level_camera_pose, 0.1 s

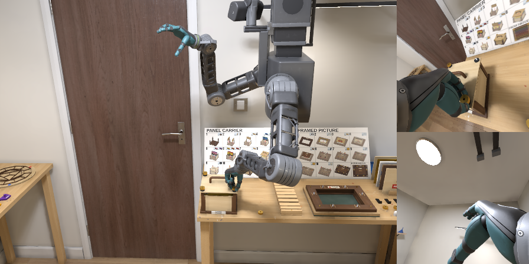R -125 157 1530, -61 34 -71, -48 -88 -1, 96, tips 15 -12 123, 21 106 124, 4 106 125, -13 107 122. L 150 845 1492, -2 100 0, 54 1 -84, 15, tips 15 -32 124, 23 -63 125, 6 -61 124, -10 -40 61. Base. Camera 992, -1 35 94, 100 3 0
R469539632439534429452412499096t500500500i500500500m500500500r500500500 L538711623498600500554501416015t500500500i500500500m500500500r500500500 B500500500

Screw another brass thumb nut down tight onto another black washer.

R469539633439534429452412499096 L537711623499600501517501401000t502482494i499510497m500506498r500500498
